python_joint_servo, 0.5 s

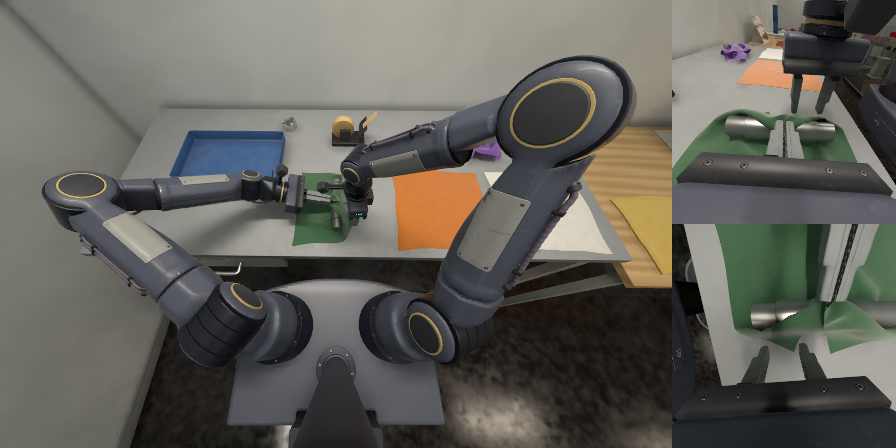R joints -20 34 9 115 -33 46 -40, 370 -53 887, 0 0 -100, 100 9 0, 42. L joints 47 60 48 112 18 35 61, 417 31 903, 0 -95 -31, -100 0 0, 3. Torso joints 495. Base. Head 0 63. Camera 36 1 1488, 45 0 -89, 0 -100 0
right.servo_j([-0.352, 0.602, 0.160, 2.013, -0.573, 0.795, -0.705])
right.gripper.move(0.042)
left.servo_j([0.817, 1.039, 0.843, 1.951, 0.313, 0.608, 1.073])
left.gripper.move(0.003)
torso.move(0.495)
base.move(0.000, 0.000, 0.000)
head.move(-0.002, 1.100)

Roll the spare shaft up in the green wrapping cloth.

right.servo_j([-0.358, 0.661, 0.130, 2.025, -0.612, 0.723, -0.671])
left.gripper.move(0.006)
